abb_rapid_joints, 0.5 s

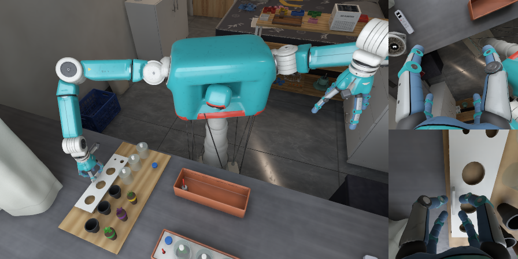R joints 31 103 -78 99 100 -41 -19, 260 -614 65, -1 0 -100, 94 35 -1, 32, tips 0 -22 123, 24 0 123, 0 23 123, -24 0 123. L joints 101 75 -58 101 -62 115 -34, 388 302 501, 0 0 -100, 0 -100 0, 126, tips 0 73 123, 73 0 123, 0 -73 123, -73 0 123. Torso joints 482. Base. Camera 866 -138 967, -68 1 -73, 6 100 -4
T_ROB_R: MoveAbsJ [31.0,102.6,-77.7,99.0,99.5,-41.4,-18.8], vmax, fine, tool0;
T_ROB_R: g_MoveTo 32.4;
T_ROB_R: Set_thumb [0.0,-22.5,123.0];
T_ROB_R: Set_index [23.6,0.0,122.8];
T_ROB_R: Set_middle [0.0,23.3,123.4];
T_ROB_R: Set_ring [-23.8,0.0,122.9];
T_ROB_L: MoveAbsJ [100.8,75.1,-57.6,100.6,-62.2,114.9,-33.6], vmax, fine, tool0;
T_ROB_L: g_MoveTo 126.1;
T_ROB_L: Set_thumb [0.0,72.7,123.1];
T_ROB_L: Set_index [72.8,0.0,123.1];
T_ROB_L: Set_middle [0.0,-72.8,123.1];
T_ROB_L: Set_ring [-72.8,0.0,123.1];
Set_torso [482.0];
Set_base [0.0,0.0,0.0];

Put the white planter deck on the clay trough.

T_ROB_R: MoveAbsJ [34.8,100.4,-83.7,97.4,99.0,-39.3,-18.9], vmax, fine, tool0;
T_ROB_R: g_MoveTo 15.3;
T_ROB_R: Set_thumb [0.0,-13.8,123.0];
T_ROB_R: Set_index [16.4,0.0,122.8];
T_ROB_R: Set_middle [0.0,12.9,122.9];
T_ROB_R: Set_ring [-16.0,0.0,122.9];
T_ROB_L: MoveAbsJ [101.0,75.1,-57.6,100.5,-62.1,115.0,-33.5], vmax, fine, tool0;
Set_torso [481.0];
Set_base [-0.1,0.0,0.0];
